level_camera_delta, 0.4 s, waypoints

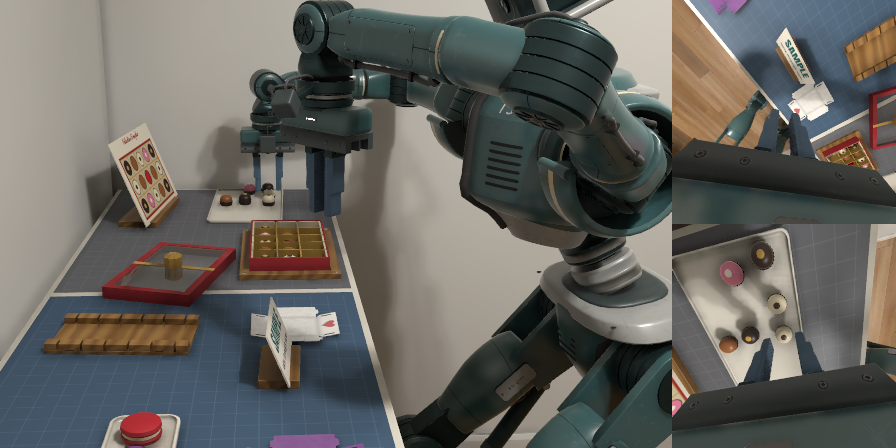R -135 418 1622, 1 100 1, 100 -1 8, 32. L -9 262 929, 1 100 0, -72 1 70, 16. Base. Camera 467, 1 30 96, 100 -2 0

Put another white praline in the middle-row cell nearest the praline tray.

R500520499500500500500 L500500500 B500500500
